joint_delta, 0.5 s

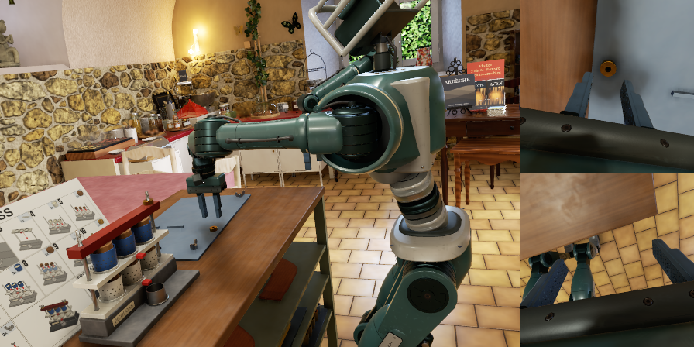R joints -28 116 18 125 102 -67 43, 349 -330 982, 0 0 -100, 0 -100 0, 110. L joints 92 9 -106 62 -80 77 -31, 556 43 922, 0 -1 -100, 99 13 0, 36. Torso joints 413. Base. Camera -175 1058 1341, 46 -85 -25, -89 -44 -13

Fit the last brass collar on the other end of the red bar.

L463499486488480467495500 B500500500
